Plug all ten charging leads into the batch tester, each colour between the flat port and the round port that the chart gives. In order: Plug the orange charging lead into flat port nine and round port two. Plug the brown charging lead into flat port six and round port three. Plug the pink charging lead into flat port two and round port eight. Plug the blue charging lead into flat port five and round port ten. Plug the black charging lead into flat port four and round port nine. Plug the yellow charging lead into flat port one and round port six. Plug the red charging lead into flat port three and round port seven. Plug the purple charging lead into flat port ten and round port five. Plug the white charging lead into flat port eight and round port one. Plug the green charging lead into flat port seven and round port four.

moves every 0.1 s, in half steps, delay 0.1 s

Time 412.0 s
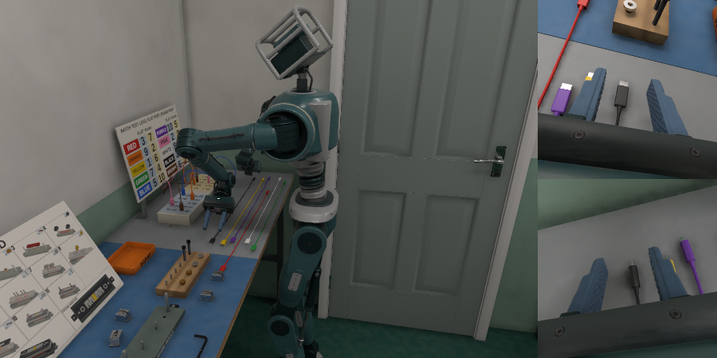C520 R478661714516554582598500481046e502583717 L445661557483554418402499520046e432579553

R500504500500500500478 L500506500501500498481
R500510500500500500471 L500512500500500500475
R499518497 L500518500
R499524497 L500524500500502500500
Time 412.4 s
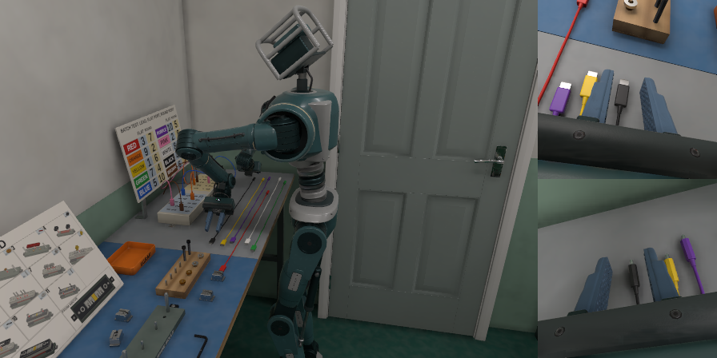C520 R478663714516554582598500480032e502584717 L445662557483554418402499520026e432580553

R501530498 L498530499
R500530500 L497532501500502500500
R500528500 L500528500
R500522500 L500522500
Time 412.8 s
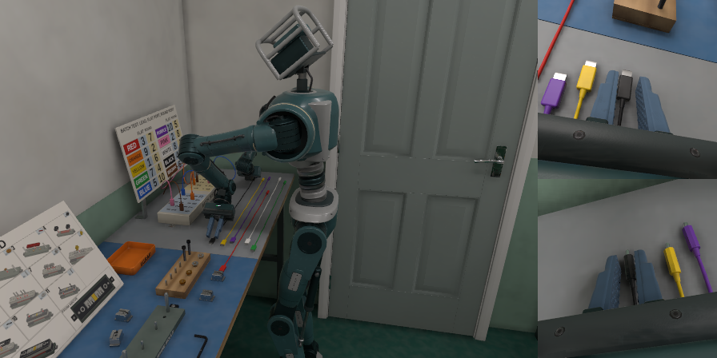C520 R478669714516554582598500480017e500587715 L445669557482554418402500521021e434584554

R500514500 L500516500
R500508500 L500508500
L500506500
hold
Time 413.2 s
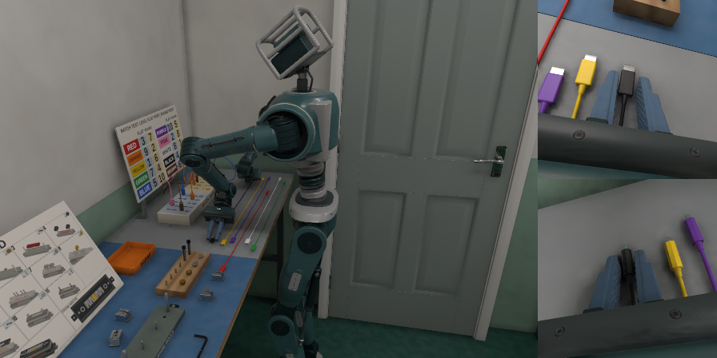C520 R478671714516554582598500480017e499589714 L445671557482554418402500522021e434587555

R500504500500500500483 L500506500503500499479
hold
R498504499
hold
